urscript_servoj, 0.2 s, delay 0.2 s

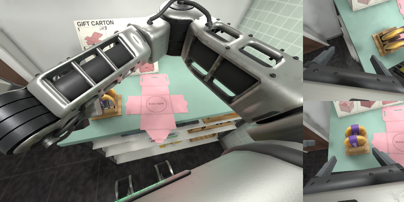R joints 100 -8 -95 110 -120 102 119, 363 98 929, 67 -2 -74, -4 -100 -1, 110. L joints 46 59 -28 104 -101 85 -11, 496 290 922, 39 -34 -86, -67 -75 -1, 110. Torso joints 327. Base. Head -19 50. Camera 113 -25 1196, 61 -21 -77, -32 -95 0
servoj([1.7416, -0.1468, -1.6597, 1.9229, -2.0920, 1.7770, 2.0844]) # right
rq_move(0) # right
servoj([0.8068, 1.0350, -0.4955, 1.8217, -1.7562, 1.4866, -0.1929]) # left
rq_move(0) # left
set_torso([0.327])
set_base([0.000, 0.000, 0.0000])
set_head([-0.3303, 0.8732])

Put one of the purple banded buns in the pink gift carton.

servoj([1.8214, -0.2238, -1.7799, 1.8839, -2.1032, 1.7840, 2.2302]) # right
servoj([0.8645, 1.0030, -0.5330, 1.7737, -1.7693, 1.5621, -0.1973]) # left
set_torso([0.326])
set_base([0.000, 0.000, -0.0001])
